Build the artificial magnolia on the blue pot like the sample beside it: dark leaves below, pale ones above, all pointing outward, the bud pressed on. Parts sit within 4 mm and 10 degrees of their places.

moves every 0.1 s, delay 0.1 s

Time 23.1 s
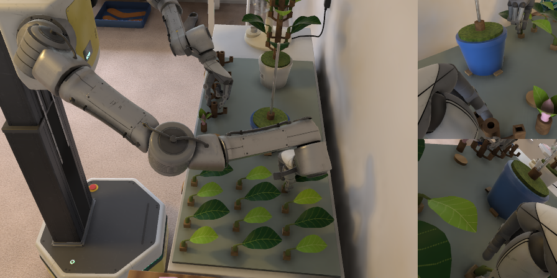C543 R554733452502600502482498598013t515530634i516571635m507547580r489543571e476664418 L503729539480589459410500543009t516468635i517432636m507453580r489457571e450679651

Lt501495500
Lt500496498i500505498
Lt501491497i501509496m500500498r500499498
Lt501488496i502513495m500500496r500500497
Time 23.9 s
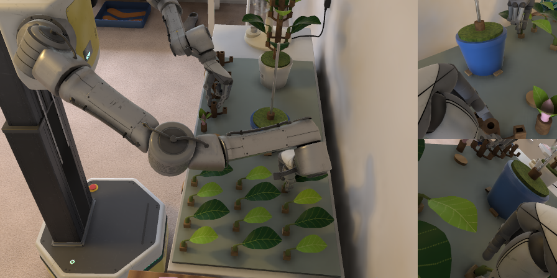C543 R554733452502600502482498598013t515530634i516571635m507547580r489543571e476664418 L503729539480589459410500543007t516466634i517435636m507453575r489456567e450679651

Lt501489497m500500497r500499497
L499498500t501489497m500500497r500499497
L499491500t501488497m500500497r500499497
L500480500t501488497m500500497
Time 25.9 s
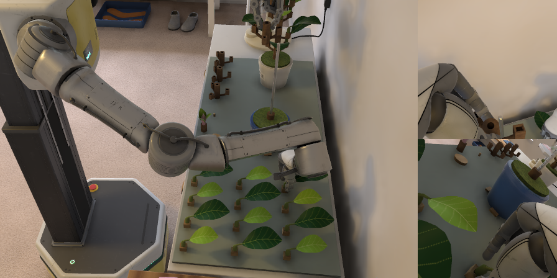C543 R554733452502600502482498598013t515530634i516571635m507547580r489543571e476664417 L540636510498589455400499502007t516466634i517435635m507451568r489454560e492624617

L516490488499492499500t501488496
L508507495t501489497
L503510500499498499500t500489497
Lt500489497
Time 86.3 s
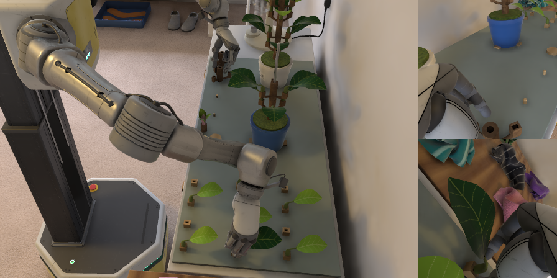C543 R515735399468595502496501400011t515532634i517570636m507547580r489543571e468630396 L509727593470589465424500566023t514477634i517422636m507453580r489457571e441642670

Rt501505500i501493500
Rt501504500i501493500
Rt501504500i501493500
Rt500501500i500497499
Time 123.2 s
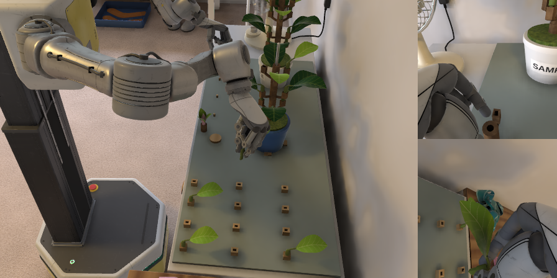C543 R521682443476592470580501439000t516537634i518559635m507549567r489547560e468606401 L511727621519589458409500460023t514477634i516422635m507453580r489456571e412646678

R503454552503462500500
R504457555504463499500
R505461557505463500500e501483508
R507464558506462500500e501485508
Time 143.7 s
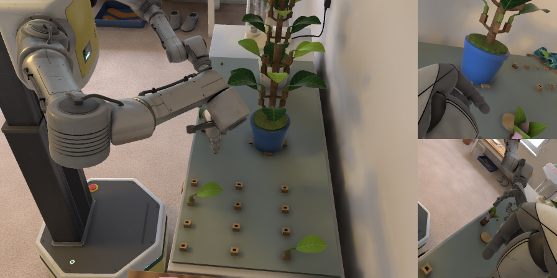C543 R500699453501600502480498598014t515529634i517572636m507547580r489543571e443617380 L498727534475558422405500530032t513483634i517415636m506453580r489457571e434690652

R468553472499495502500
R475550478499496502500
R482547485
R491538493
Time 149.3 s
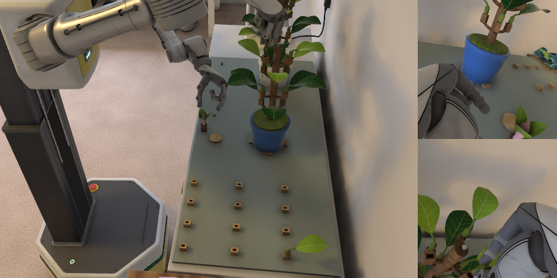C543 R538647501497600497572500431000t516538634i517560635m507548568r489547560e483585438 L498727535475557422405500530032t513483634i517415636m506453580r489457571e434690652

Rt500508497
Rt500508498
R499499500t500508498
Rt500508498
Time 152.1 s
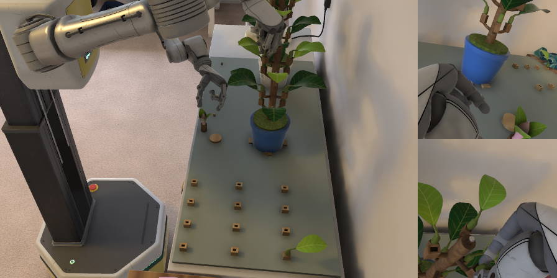C543 R538652500495600499573503431000t516537634i517560635m507548568r489547560e484589437 L498727535475557422405500530032t513483634i517415636m506453580r489457571e434690652

Rt500499500i500501500
hold
R498500499t500499500
Rt500499500i500501500
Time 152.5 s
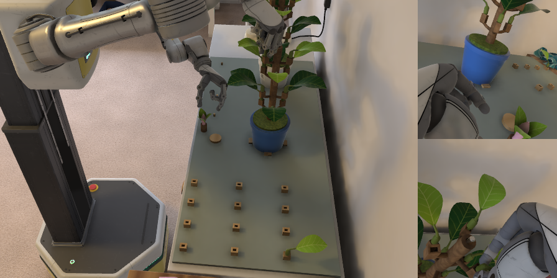C543 R538653499495600499573503431002t516536634i517561636m507548568r489547560e484589437 L498727535475557422405500530032t513483634i517415636m506453580r489457571e434690652

Rt499497500i499503500
R499499499t499493500i499509500m500499503r500499503
R499497499t499493500i499510500m500500505r500497506
R499490499t499496500i499507500m500497506r500497507
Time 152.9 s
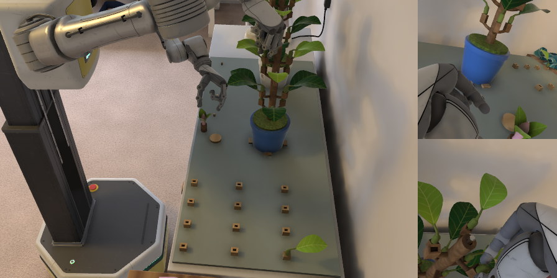C543 R538653499495600499573503431008t516532634i517565636m507548569r489546561e484589437 L498727535475557422405500530032t513483634i517415636m506453580r489457571e434690652

R499481498500501500500t500499500m499499507r500498507
R501477491500504501500t500501500r500500505
R504478482499507501500m500501504
R509487463498511502500r500500502e491486494
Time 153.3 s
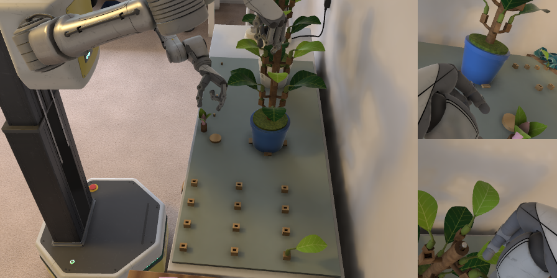C543 R539647498495600499571503430014t515529634i516572636m507546577r489543569e483586437 L498727535475557422405500530032t513483634i517415636m506453580r489457571e434690652

R512498447497514503500m500500502e489488488
R512509437497514503500m500501502e491499479
R509520435497511503500e494512473
R507528437498508502500e494518470
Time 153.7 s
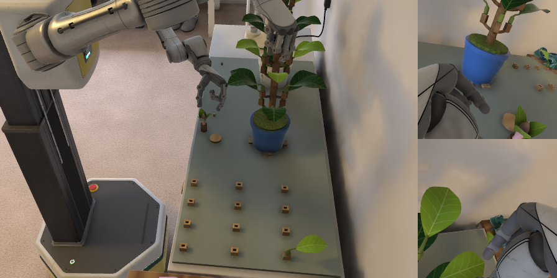C543 R543645480490599497557503418014t515529634i516572636m507546579r489543571e479583431 L498727535475557422405500530032t513483634i517415636m506453580r489457571e434690652

R504533440498505502500e493521469
R502536442498503501500e492521469
R501539444498502501500e492522471
R500541445e491523472
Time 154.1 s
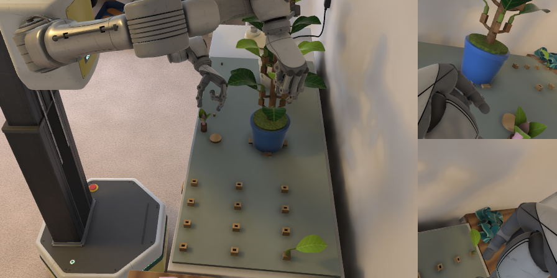C543 R546659454487599495550503414014t515529634i516572636m507547580r489543571e475590417 L498727534475558422405500530032t513483634i517415636m506453580r489457571e434690652

R500543446499500501500e492529473
R500544448499501501500
R500545449499502501500
R501546451499504501500
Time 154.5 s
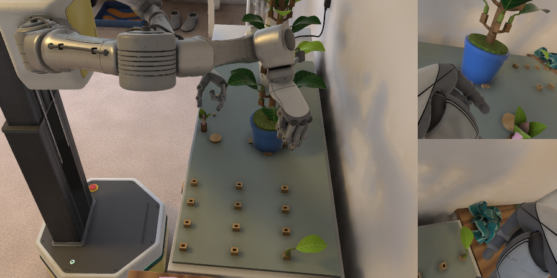C543 R546677432484599494549503413014t515529634i516572636m507547580r489543571e471600406 L498727534475558422405500530032t513483634i517415636m506453580r489457571e434690652

R501547452498506501500
R501550454498509501500
R502552457498512501500e511532504
R504555461498517502500e517536513
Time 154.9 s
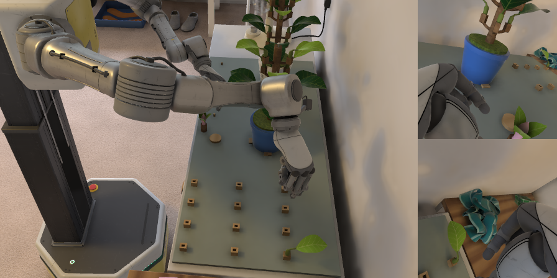C543 R547699409480598494539502408014t515529634i516572636m507547580r489543571e471615401 L498727534475558422405500530032t513483634i517415636m506453580r489457571e434690652

R504556466498521503500e522543521
R504558475499521502500e523548527
R503556484499518501500
R501543494499510500500
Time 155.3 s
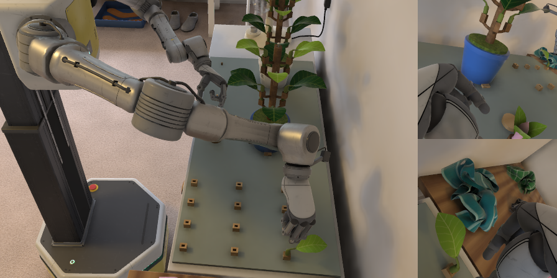C543 R548723396475597499513502401014t515529634i516572636m507547580r489543571e479633410 L498727534475558422405500530032t513483634i517415636m506453580r489457571e434690652

R499529500499504500500
R499513502
hold
hold
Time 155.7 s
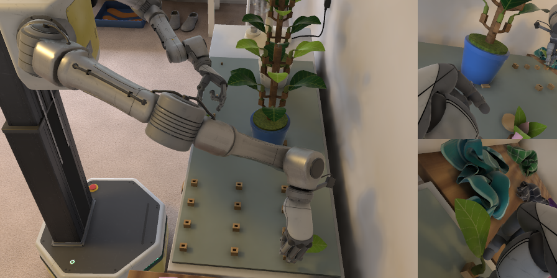C543 R548734395474597500506502400014t515529634i516572636m507547580r489543571e481640413 L498727534475558422405500530032t513483634i517415636m506453580r489457571e434690652

R499499501
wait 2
R499499501
R499499502
hold
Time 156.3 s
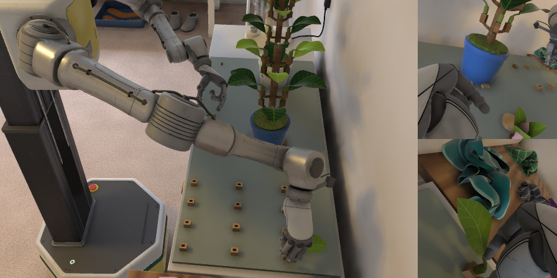C543 R549734395474597500506501400014t515529634i516572636m507547580r489543571e481640413 L498727534475558422405500530032t513483634i517415636m506453580r489457571e434690652

R499498501
hold
hold
R499501500t500503500i500495500
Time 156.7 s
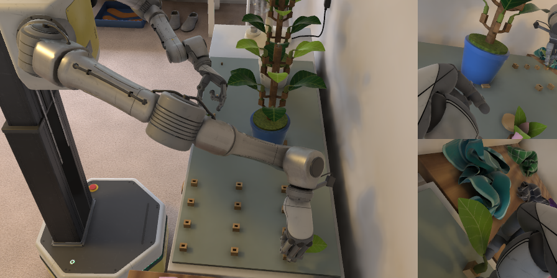C543 R549734396474597500506501400014t515529634i516572636m507547580r489543571e481640414 L498727534475558422405500530032t513483634i517415636m506453580r489457571e434690652

R499502500500499500500t501504500i501494500
R499502500i501494500
Rt501503500i501494500
Rt500503501i500494500
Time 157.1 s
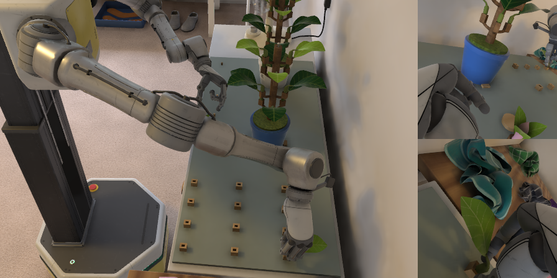C543 R549735396474597500507501400007t516533634i517566636m507547580r489543571e481641414 L498727534475558422405500530032t513483634i517415636m506453580r489457571e434690652

Rt500503501i500494500
Rt501504500i501494500
Rt501507500i500498500
Rt501506498i501494498
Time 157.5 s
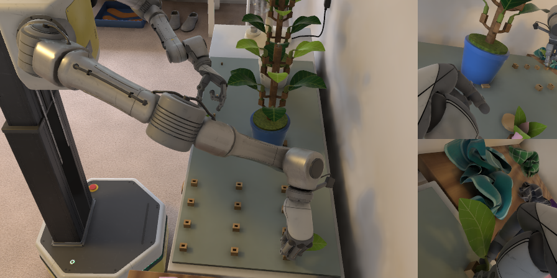C543 R549735396474597499507501400002t516536635i517561637m507547580r489543571e481641414 L498727534475558422405500530032t513483634i517415636m506453580r489457571e434690652

Rt501509497i502490496m500500497r500500497
Rt501509496i502487495
Rt501510497i502489496m500500496r500500497
Rt501510497m500500497r500500497
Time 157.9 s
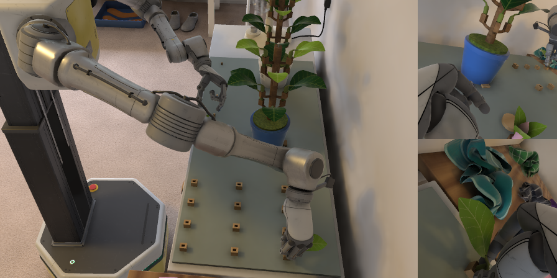C543 R549735395474597499507501400000t516537634i517560636m507547577r489543568e481641414 L498727534475558422405500530032t513483634i517415636m506453580r489457571e434690652

R499497501t501510497m500500497r500500497
R499488501t501510497m500500497r500500497
R499477501t500509497m500500497r500501497
R498462504500499499500e498475492
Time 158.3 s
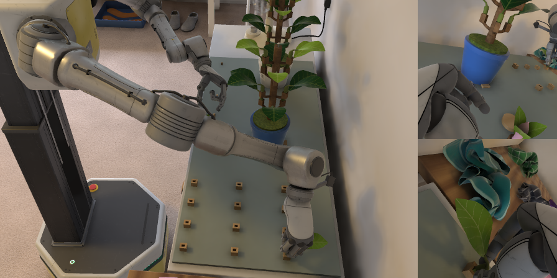C543 R549731396474597499507501400000t516538634i518560636m507548573r489544564e480638412 L498727534475558422405500530032t513483634i517415636m506453580r489457571e434690652

R498451510500498499500t500509498m500500497r500501497e497465492
R496446523500494500500
R494447537500490500500t501509498m500500497r500501498
R493447546500488500500
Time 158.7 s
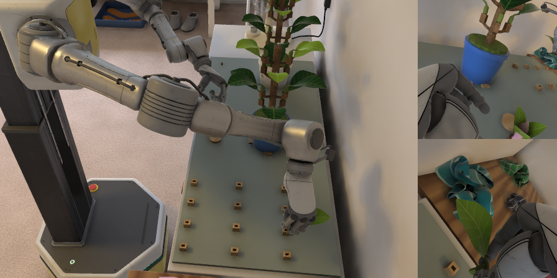C543 R548711404476597497516501401000t516537634i518559636m507548570r489545561e477622408 L498727534475558422405500530032t513483634i517415636m506453580r489457571e434690652

R494446549500487500500t501509497m500501498r500501499
R494447551501486500500e498468505
R494448552501484500500e499468508
R494448552501483500500e499468510
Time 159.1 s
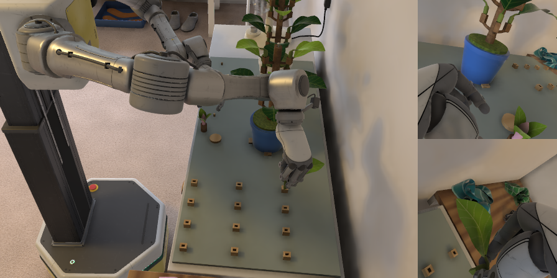C543 R546689424479597492535500406000t516538634i518559636m507549568r489546561e475608408 L498727534475557422405500530032t513483634i517415636m506453580r489457571e434690652

R494448552501482500500
R494449553501481500500
R494451554501480500500
R495452554501478501500e502475517
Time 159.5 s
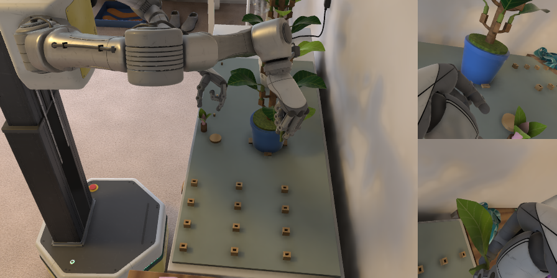C543 R544671443482598488556500417000t516538634i518559636m507549568r489546561e474599411 L498727534475557422405500530032t513483634i517415636m506453580r489457571e434690652

R495453555501475501500e501475518
R496455558501473500500e502477519
R496458559501472500500e503481520
R499463562501471500500e506485522
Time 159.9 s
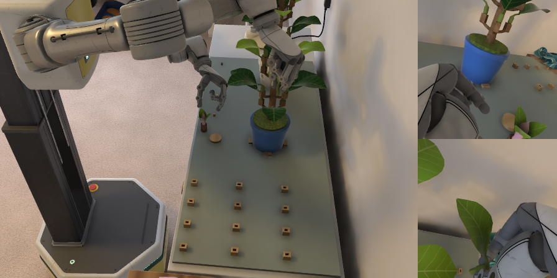C543 R543650469488598482585501447000t516538634i518559636m507549568r489546561e475586419 L498727534475557422405500530032t513483634i517415636m506453580r489457571e434690652

R500470564501470500500e509490525
R503478567502471500500e512494528
R505487568502472500500e514499531
R507496564502474500500e516505531
